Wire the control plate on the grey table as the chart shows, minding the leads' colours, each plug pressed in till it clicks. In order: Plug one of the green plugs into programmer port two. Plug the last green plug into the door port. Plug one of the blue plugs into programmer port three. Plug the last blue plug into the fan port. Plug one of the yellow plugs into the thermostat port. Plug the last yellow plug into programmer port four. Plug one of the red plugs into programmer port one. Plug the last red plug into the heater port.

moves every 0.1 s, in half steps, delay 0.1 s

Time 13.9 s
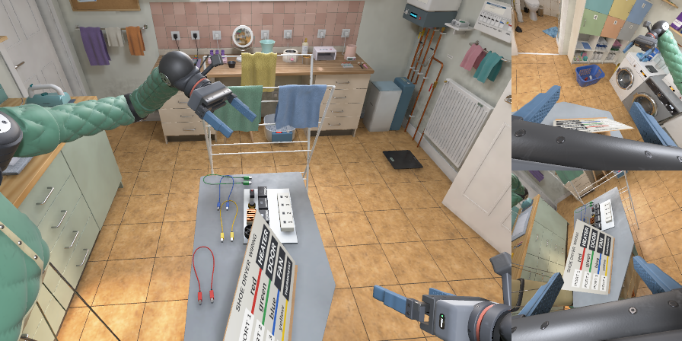C539 R560621318468564570594531515110e479635217 L490599413576549457460483410110e372635514

L504690628508450542500e441476520
L483682633511452538500e444476517
L466676637512452535500e447474514
L455652628512456530500e455476511
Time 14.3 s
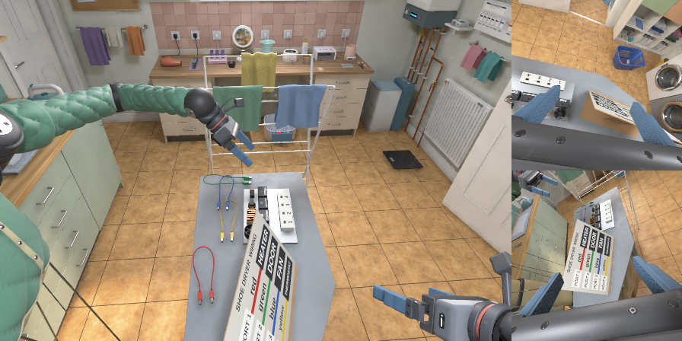C539 R560621319468564570594531515110e479635217 L492642441566574487502481402110e354627520

L445636620513458527500e462478509
L441610604513466522500e470484506
L442592589512470518500e477490504
L452566569510478512500e487494501
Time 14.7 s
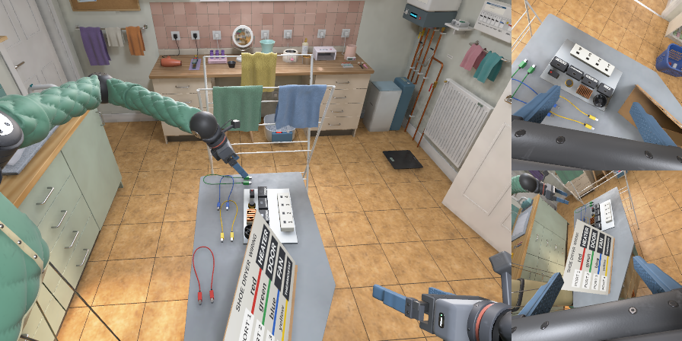C539 R560621319468564570594531514110e479635217 L481672467551585511533492406110e342619523

L465542547507484509500
L480520524
L491506507
hold
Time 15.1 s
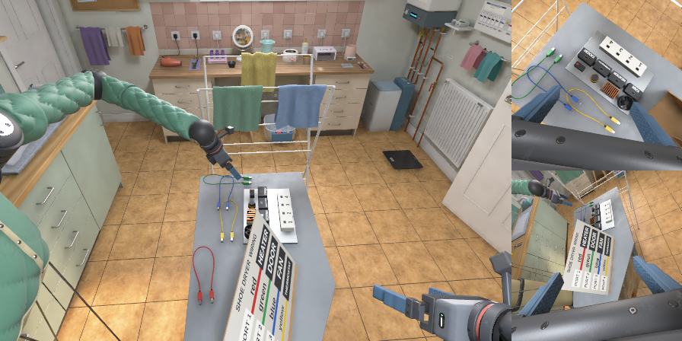C539 R560621319468564570594531514110e479635217 L474683479543588521545499411110e337616524

hold
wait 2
L497494497
L498492495
L498492495
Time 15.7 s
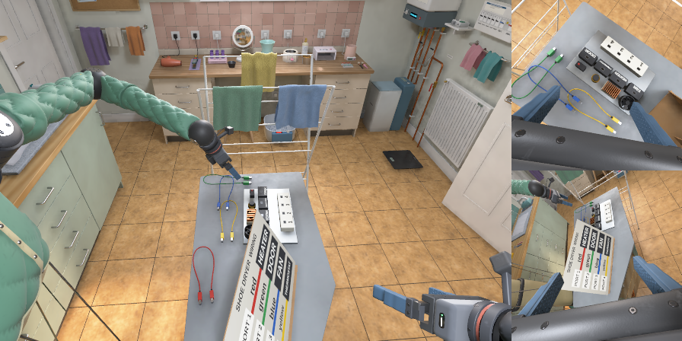C539 R560621319468564570594531515110e479635217 L473683479543588521545500411110e337616524

L498494495
hold
hold
L497498501
L494502521500504500500
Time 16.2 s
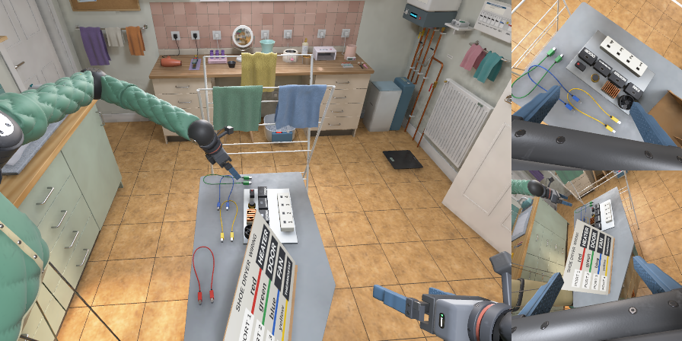C539 R560621319468564570594531515110e479635217 L473683479543588521545500411110e337616524

L491510546500512500500
L487524566501524498500
L486540580502536494500
L488554586504538491500
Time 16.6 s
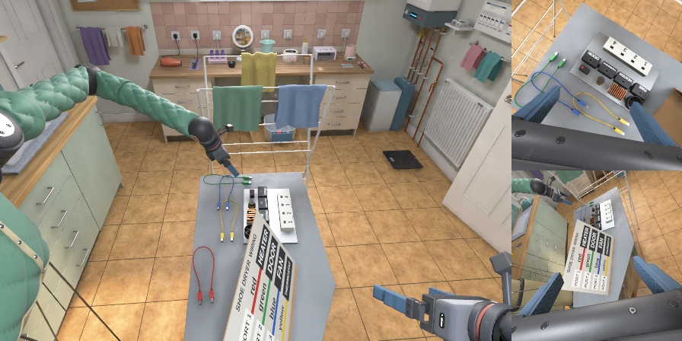C539 R560621319468564570594531515110e479635217 L472686488545588517536500407110e331611524

L490566588503536486460
L493574585503530482460
L496578582502524479460
L501582580502520473460
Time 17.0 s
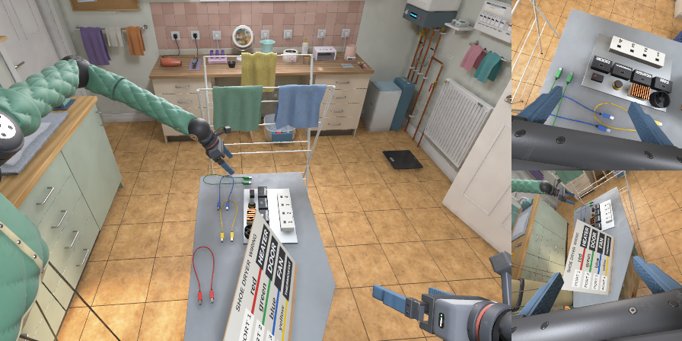C539 R560621319468564570594531514110e479635217 L470701507556583506510500401093e324605524

L505586575503516469460
L512588564501510468460
L515580549500504472460
L518568531499502480460e550558493
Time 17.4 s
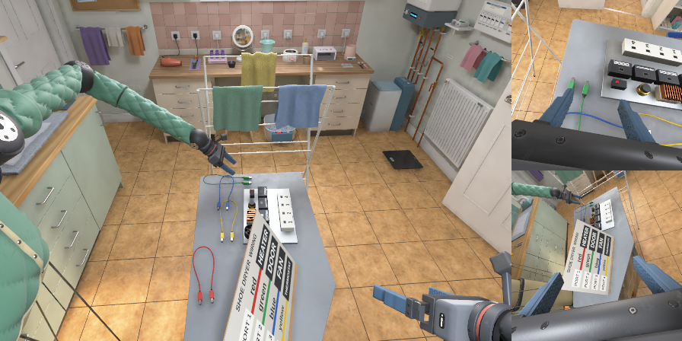C539 R560621319468564570594531514110e479635217 L472720524572570499498500400070e325611524

L519546512501500492500e551540496
L515522501
L503506493500500500462
hold
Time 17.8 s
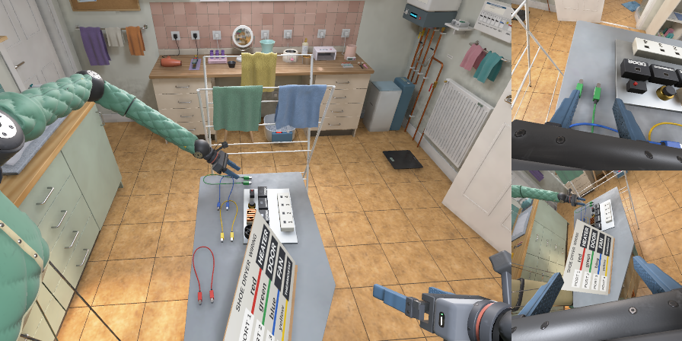C539 R560621319468564570594531515110e479635217 L476731529578563498497500400043e331619523

L497494492
hold
hold
hold
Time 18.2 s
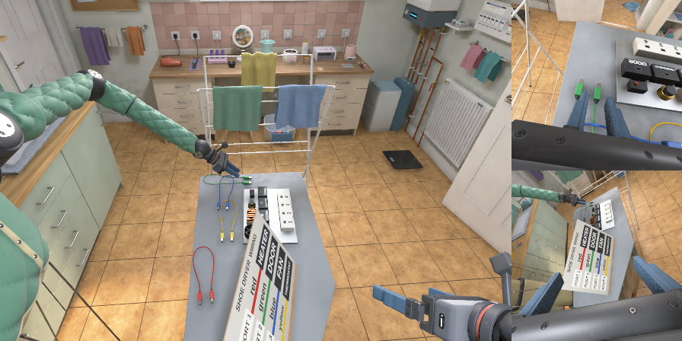C539 R560621319468564570594531515110e479635217 L475731529578563498497500400026e332618523

hold
hold
L509506488
L523516485
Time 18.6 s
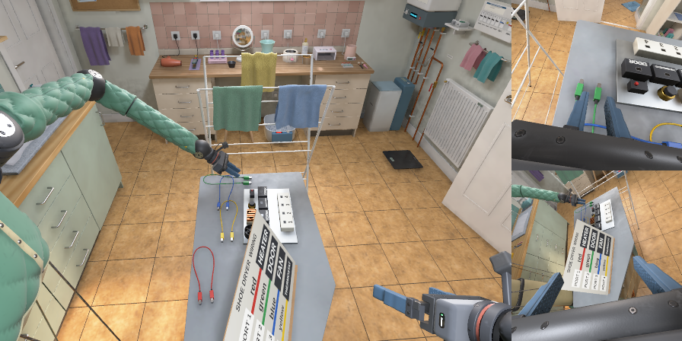C539 R560621319468564570594531515110e479635217 L476731529578563498497500400026e332618523

L530526484
L528530487
L519524490
L507516494
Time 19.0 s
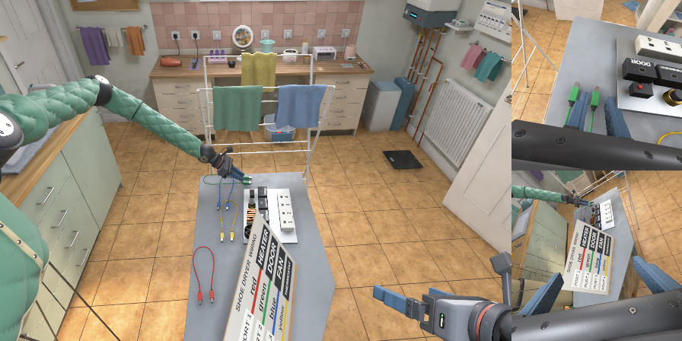C539 R560621319468564570594531515110e479635217 L482737528578563497497500400026e339623522

L501512492
L501512492e536508497
L501512492e540508496
L503510493e534508496
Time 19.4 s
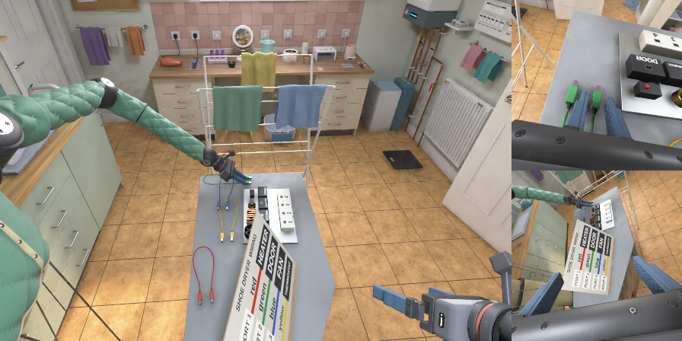C539 R560621319468564570594531515110e479635217 L483742528578563497497500400026e343625522

Le527510496
L498500493
hold
L497496490501500498474
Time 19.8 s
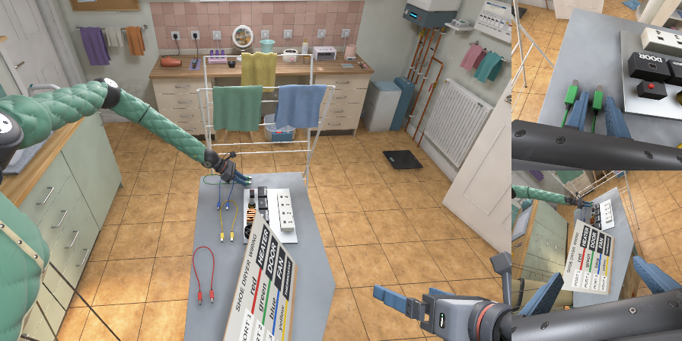C539 R560621319468564570594531515110e479635217 L484744528578563498497500400026e345625522

hold
hold
hold
hold
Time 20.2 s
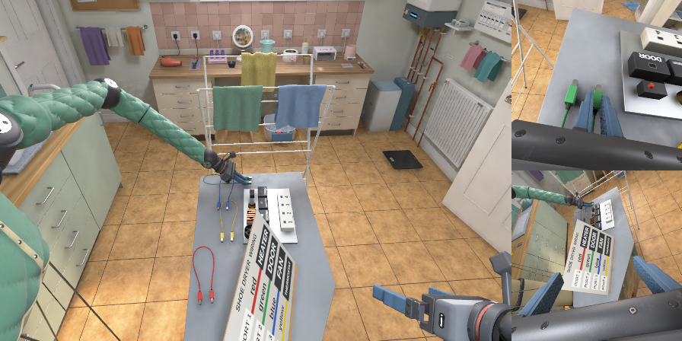C539 R560621319468564570594531515110e479635217 L484744528578563497497500400012e345625522

hold
L516488491e537502497
L537482493e557494496
L559480493503500503500e576494493
L565484493504500506500e585490490
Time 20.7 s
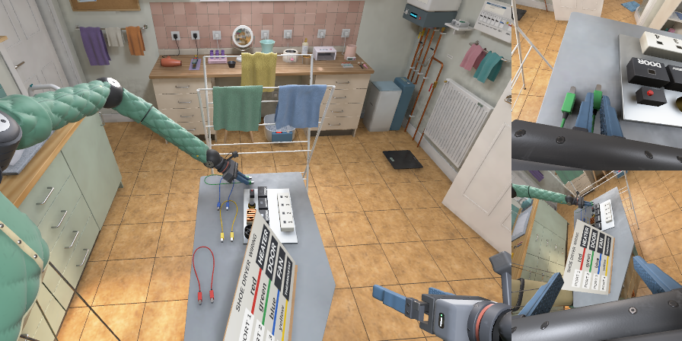C539 R560621319468564570594531514110e479635217 L489742528578562497497500400012e350624522

L569486492509500516500
L563486498518498532500e569522482
L549488495523498545500
L536488495526498549500
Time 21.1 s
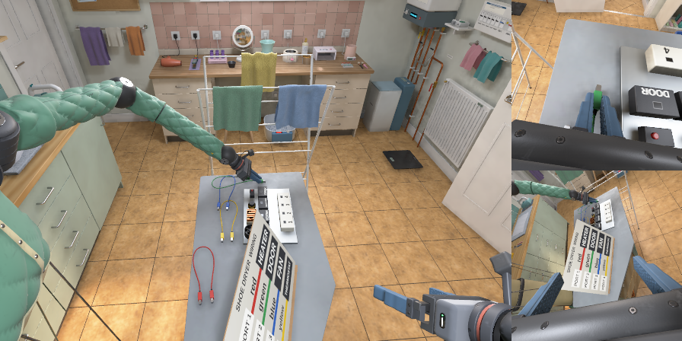C539 R560621319468564570594531515110e479635217 L504740528569572502496506400012e363624520

L533482493527498551500
L528482489527498553500
L527478487527498553500
L528474483527500553500
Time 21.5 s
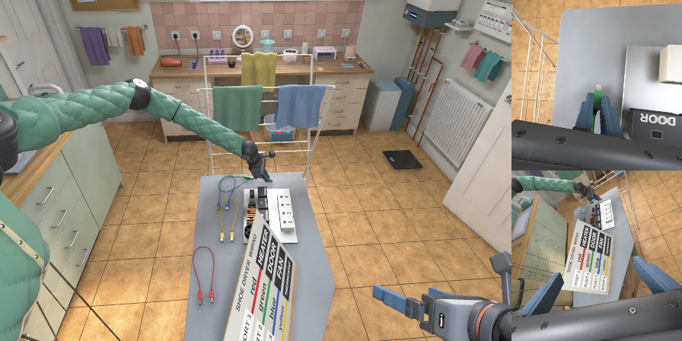C539 R560621319468564570594531515110e479635217 L511738527538591518492523403012e380623515

L526470476527506553500
L524464466526510551500
L521460457523514545500
L519456450521518545500e606494430
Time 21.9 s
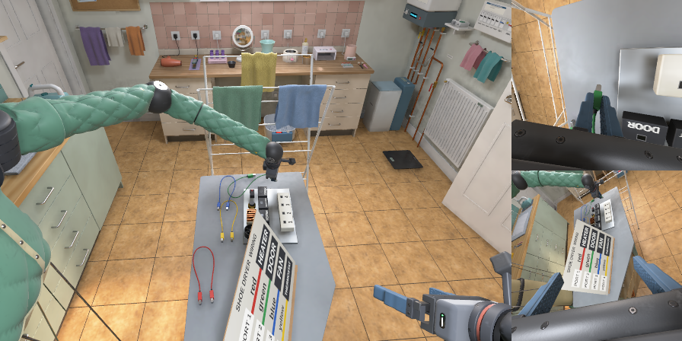C539 R560621319468564570594531515110e479635217 L518733523503593536477535409012e402621506

L518458443518526541500e601494432
L516462436515532538500
L511468433511536532500
L510472431508540529500
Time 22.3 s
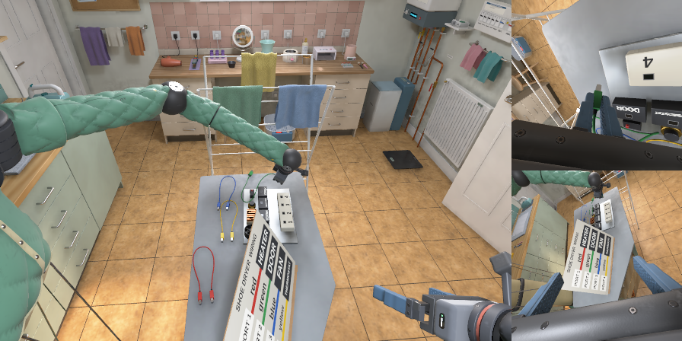C539 R560621319468564570594531515110e478635217 L523724512484585550450536421012e418617497

L504476433504544527500
L504482435503546527500
L504486439501546526500
L505490438499550525500
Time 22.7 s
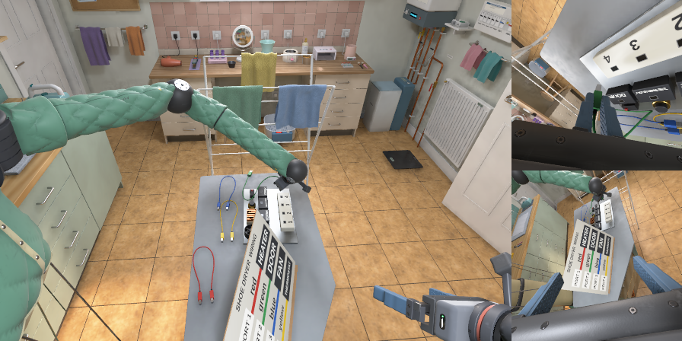C539 R560621318468564570594531515110e478635217 L525720498485580558421526444012e424613493

L503494441500548523500
L501498441498548523500
L499506435498546523500
L498514428499538519500
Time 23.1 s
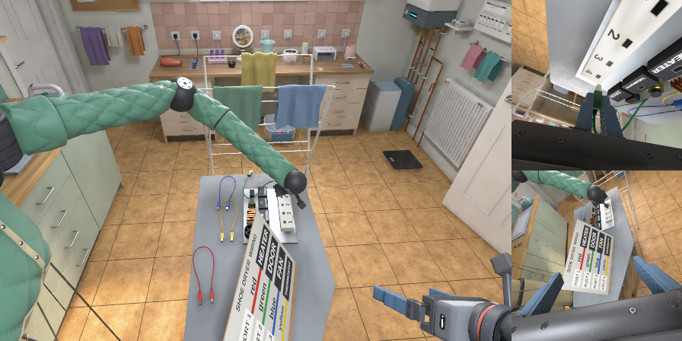C539 R560621318468564570594531515110e478635217 L526719485493578562403509477012e427610490

L499526435499524513500
L498534456500510506500
L498528478499502502500
hold
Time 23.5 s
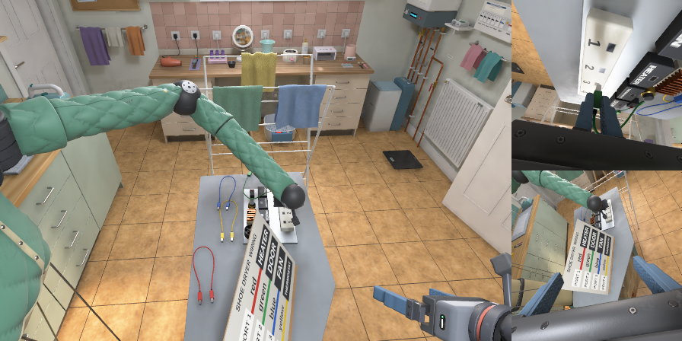C539 R560621318468564570594531515110e479635217 L526725472497578563400499496012e431612486

hold
hold
hold
hold
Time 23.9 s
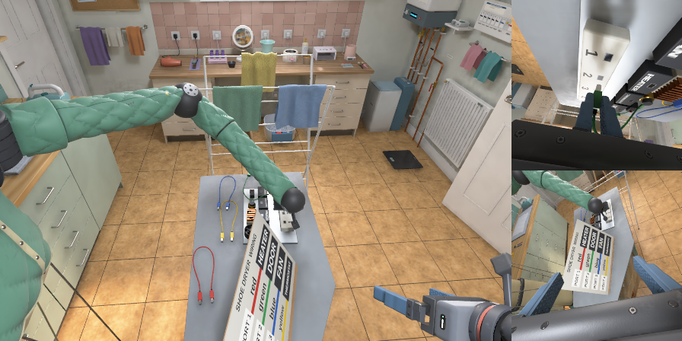C539 R560621318468564570594531515110e478635217 L526726471497578562400499496012e432613485

L498498499
L497498501
L497498503
hold
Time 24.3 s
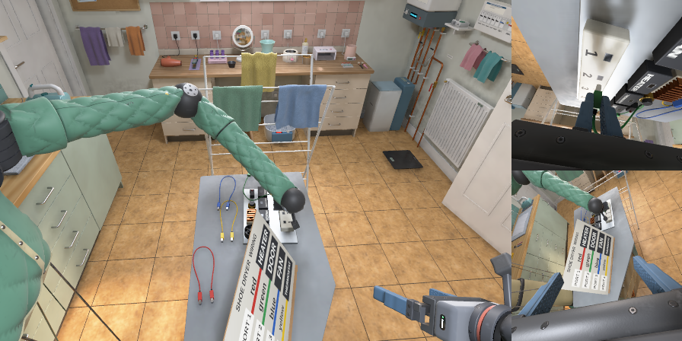C539 R560621318468564570594531515110e478635217 L526727471497578562400499496012e432613485

hold
L498498499e516508480
L497504501501502498500
L497510501499502497500
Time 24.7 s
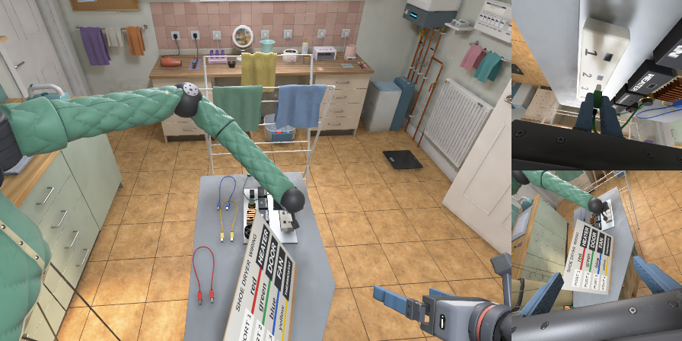C539 R560621318468564570594531515110e478635217 L526727471497578562400499496012e432613485

L497514501
L497512501
L498510499
L498510499
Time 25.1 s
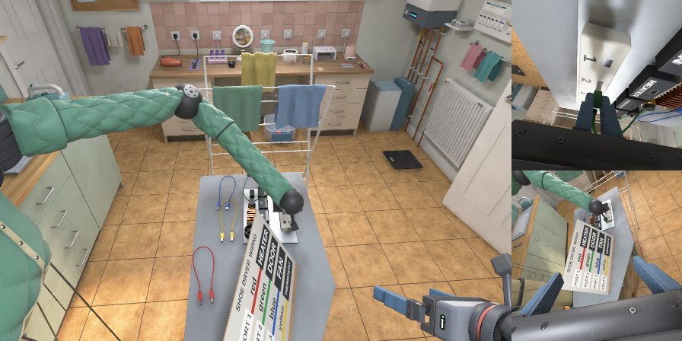C539 R560621318468564570594531515110e478635217 L526730471498579562400500497012e432614485

L496508499
L496508500
hold
hold
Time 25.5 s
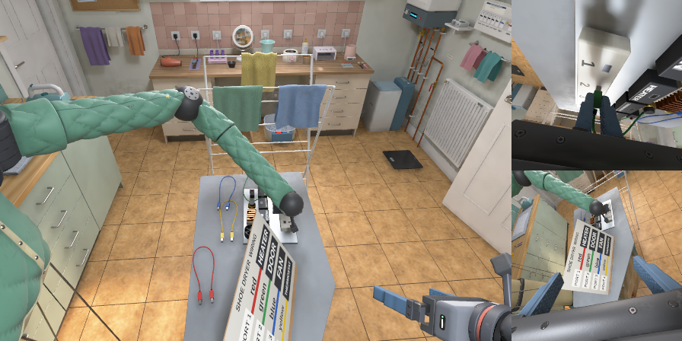C539 R560621318468564570594531515110e478635217 L526732471498578562400500497012e433615484

hold
L497506501
L497510501
L497512501
L497512501
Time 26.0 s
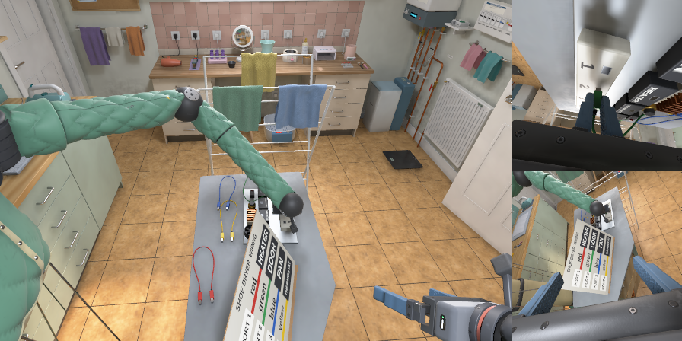C539 R560621318468564570594531515110e479635217 L526733471498578562400500497012e433616484

L497512501
L499514502
hold
hold
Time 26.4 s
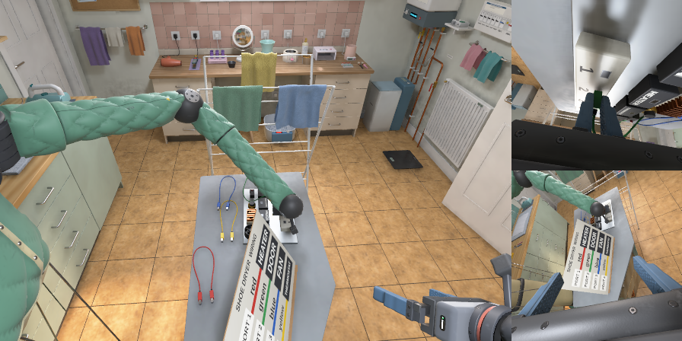C539 R560621318468564570594531515110e479635217 L526734471498578563400500497012e433617483

hold
L497502501
L497498501498502499515
hold
hold
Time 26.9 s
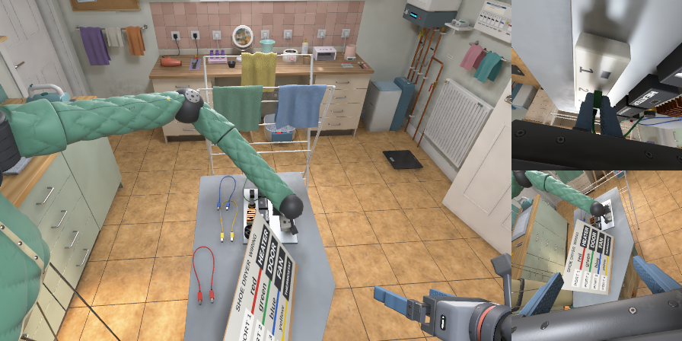C539 R560621318468564570594531515110e479635217 L526734471498578563400500497014e433617483

hold
L496490499
L498474484
L500456468496500499500
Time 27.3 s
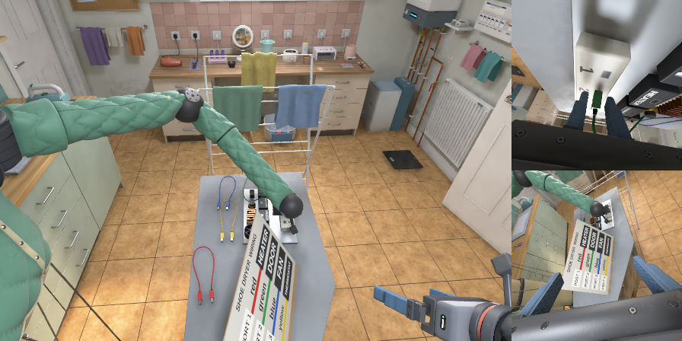C539 R560621318468564570594531515110e478635217 L526733471498578562400500498027e433617483

L498438454483500500500
L498424450468500500500
L498414454458500499500
L498412461455500500500
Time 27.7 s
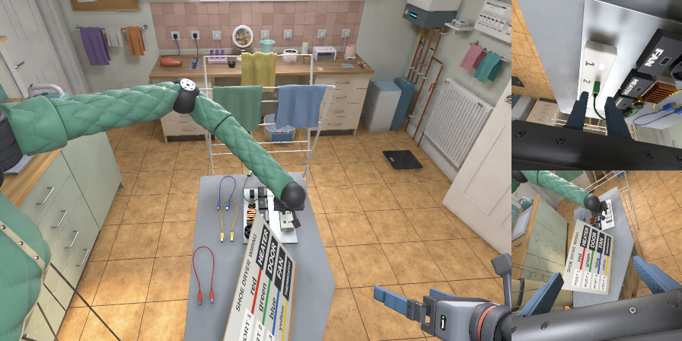C539 R560621318468564570594531515110e478635217 L526720461499587549400500498027e430610488

L499416470468500500500
L498430478485498501500e502482501
L499458487494498500500e509488493
L500484494498500499500
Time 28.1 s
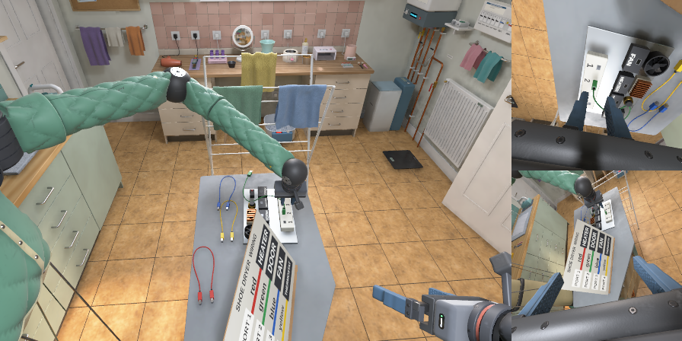C539 R560621318468564570594531515110e478635217 L526704455499595531400500497027e423604495

R499498497
hold
L494496504
L483496521502500501500
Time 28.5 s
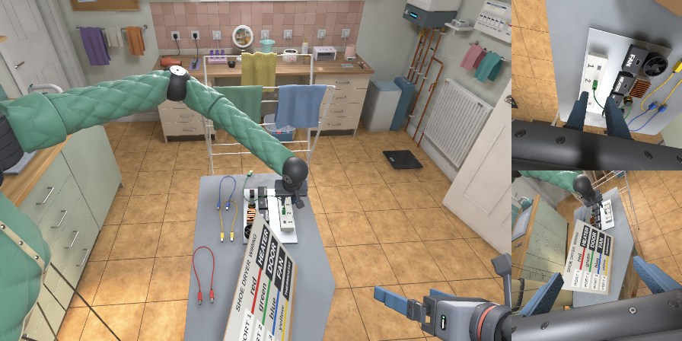C539 R560621318468564570594531515110e478635217 L527703455500595531400500498027e423602495

L473498543504500500500
L458502570513500501500
L446506591522502500500
L442510600526504499500
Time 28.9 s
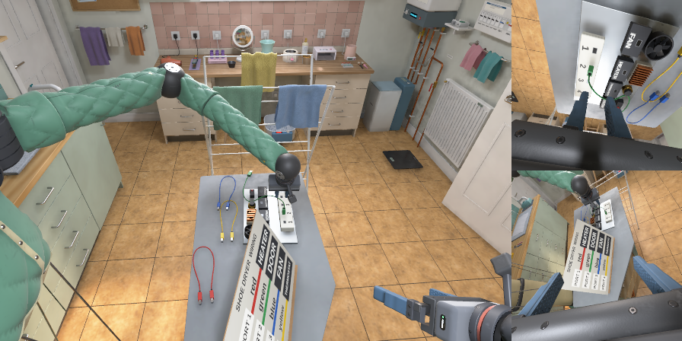C539 R560621318468564570594531515110e478635217 L520704466499593537400500498027e417602499

L442512606528504500500e476498517
L443514604528506500500
L443516604526508499503
L442522602522510500500
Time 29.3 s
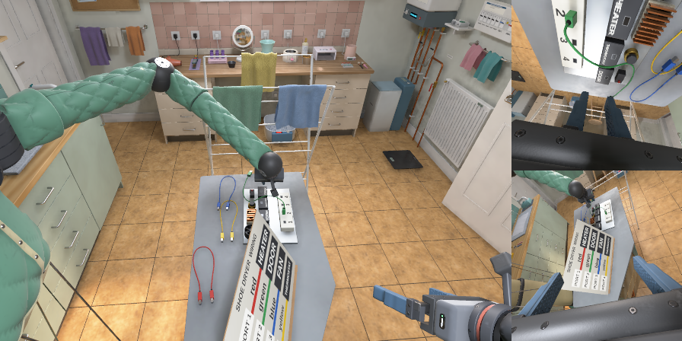C539 R560621318468564570594531515110e478635217 L507708489502583555400501502027e407600506

L443524602520512499500
L445528603518514498500
L447532604515516499500e459510518
L452534597511520498500e466510515
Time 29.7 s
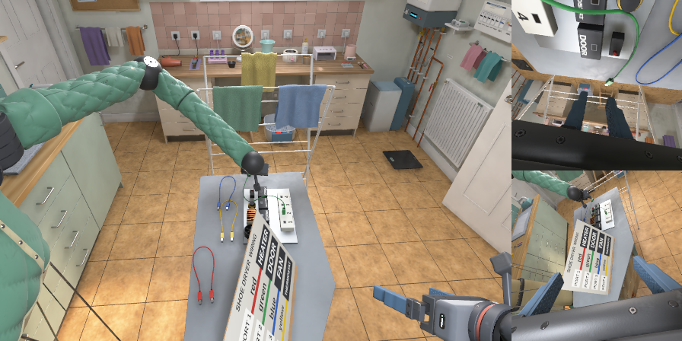C539 R560621318468564570594531515110e478635217 L495714512508575566401500512030e393601513

L457538595510522497500
L461546590507522498500
L471546577503518499500
L483542556500510500500
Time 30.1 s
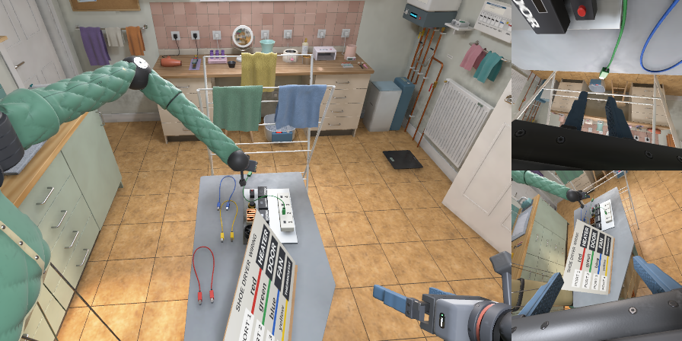C539 R560621319468564570594531514110e479635217 L487724533519571568404500527030e381603518

L493534534500504500500
L499516515
hold
hold
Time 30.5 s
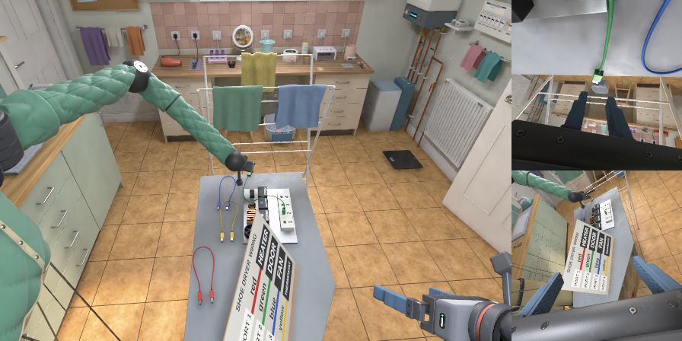C539 R560621319468564570594531515110e479635217 L485731540521571567405500530030e379606518

hold
hold
hold
L500496496
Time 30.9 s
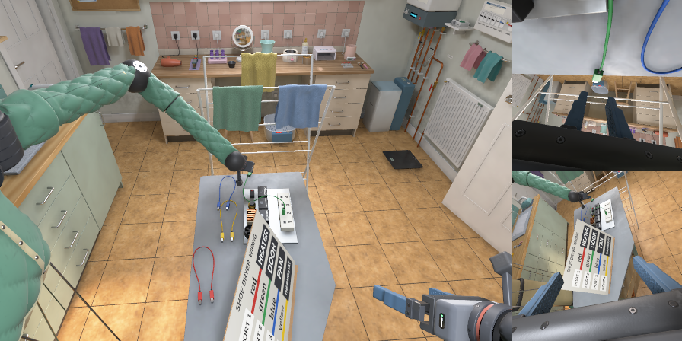C539 R560621319468564570594531515110e479635217 L485731540521571567405500530030e379606518

hold
hold
hold
hold
L503514510503502499500
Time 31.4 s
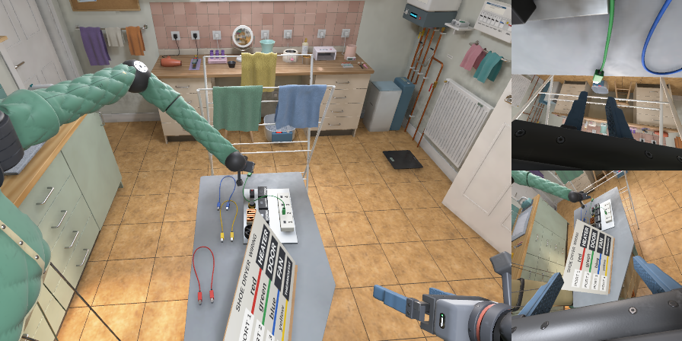C539 R560621319468564570594531515110e479635217 L486731539521571567405500530030e379606518

L508534523
L511548528e550530476
L508550524500502500500e552534475
L505536515
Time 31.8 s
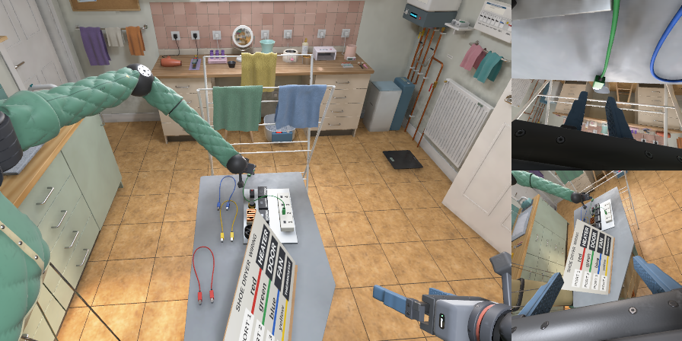C539 R560621318468564570594531514110e479635217 L487738544522570568405500531030e384610516

L500520506
L498504499
hold
hold
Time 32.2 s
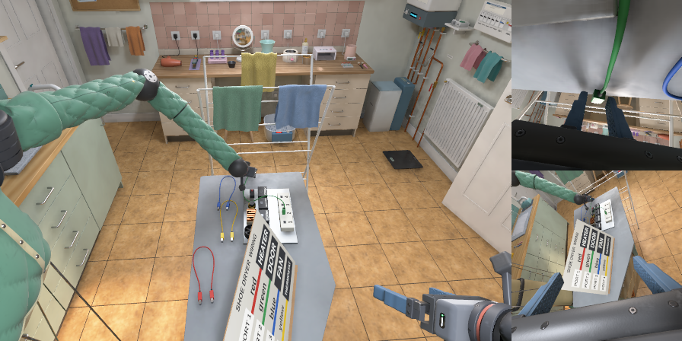C539 R560621319468564570594531515110e479635217 L488744546523570567405500532030e387613515

L498496499503502499470
hold
L499496497500500500500
hold
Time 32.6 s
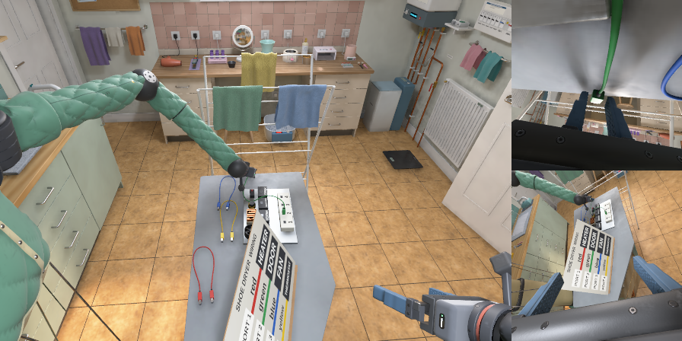C539 R560621319468564570594531515110e479635217 L488744546524570568405500533017e387613515

hold
hold
hold
L499470497
L498444493496496499500
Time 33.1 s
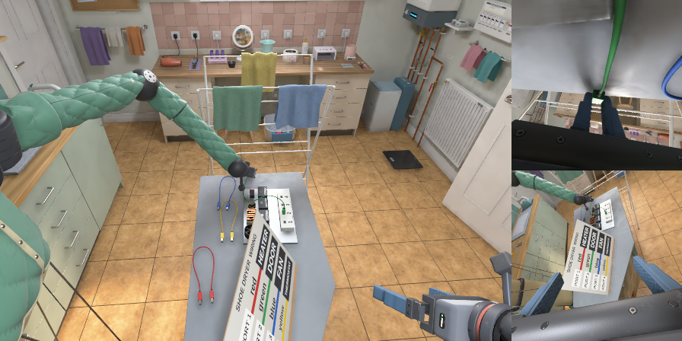C539 R560621319468564570594531515110e479635217 L488744546523570568405500532016e387613515

L500426483484484492500
L500422477473472485500
L503430471467466481500
L503444469461464479500e487480506
